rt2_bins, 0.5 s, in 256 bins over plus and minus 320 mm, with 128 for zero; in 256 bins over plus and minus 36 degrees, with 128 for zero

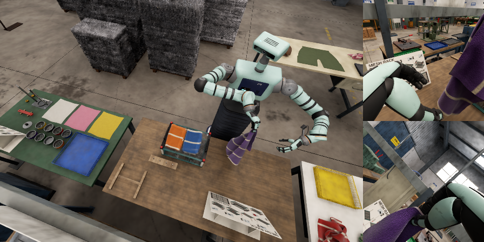R 477 17 1371, 52 24 -82, 74 35 57, 0, tips 14 31 106, 16 43 106, 3 42 105. L 438 238 1241, -18 -69 -70, -97 25 0, 50, tips 13 -8 105, 18 -70 105, 3 -71 105. Base. Camera 1005 -280 2125, -51 -14 -85, -31 95 2

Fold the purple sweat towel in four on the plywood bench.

0 128 128 128 128 128 128 255 128 128 128 128 128 128 128 128 128 133 123 127 126 130 112 130 128 126 128 128 130 128 128 129 128 128 128 128
